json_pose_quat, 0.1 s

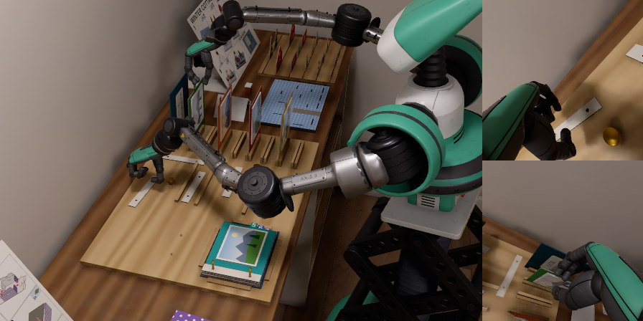R 681 -3 1049, -8 6 -99, 99 10 -8, 15, tips 15 32 125, 24 62 125, 6 62 125, -10 40 66, -21 39 59. L 701 254 845, -3 18 -98, -99 -14 0, 18, tips 17 -24 106, 17 -70 107, 6 -44 74, -10 -41 66, -22 -39 59. Base. Camera -207 1284 1923, 41 -69 -60, -86 -51 0
{"right": {"position": [0.681, -0.003, 1.049], "rotation": [0.053, -0.670, -0.740, 0.004], "gripper": 0.015, "thumb": [0.015, 0.032, 0.125], "index": [0.024, 0.062, 0.125], "middle": [0.006, 0.062, 0.125], "ring": [-0.010, 0.040, 0.066], "little": [-0.021, 0.039, 0.059]}, "left": {"position": [0.701, 0.254, 0.845], "rotation": [0.058, -0.752, 0.654, 0.068], "gripper": 0.018, "thumb": [0.017, -0.024, 0.106], "index": [0.017, -0.070, 0.107], "middle": [0.006, -0.044, 0.074], "ring": [-0.010, -0.041, 0.066], "little": [-0.022, -0.039, 0.059]}, "base": [0.000, 0.000, 0.000]}

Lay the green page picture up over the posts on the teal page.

{"right": {"position": [0.708, -0.021, 1.044], "rotation": [0.013, -0.621, -0.784, -0.003], "middle": [0.006, 0.061, 0.125], "little": [-0.021, 0.039, 0.060]}, "left": {"position": [0.704, 0.253, 0.845], "rotation": [0.061, -0.757, 0.647, 0.067], "gripper": 0.019, "thumb": [0.017, -0.024, 0.107], "middle": [0.006, -0.044, 0.075], "ring": [-0.010, -0.040, 0.065], "little": [-0.021, -0.039, 0.059]}}
